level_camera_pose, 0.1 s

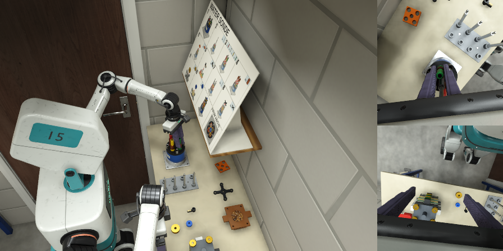R -98 992 436, 0 100 0, -25 0 97, 128. L -36 1115 953, 15 98 -9, -55 0 -84, 20. Base. Camera 1254, 0 72 70, 100 -1 0
R475748359500600500475500597128 L491779488515598491445500416020 B500500500

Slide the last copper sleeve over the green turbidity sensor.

R476748359 L491779488515598491445500416030
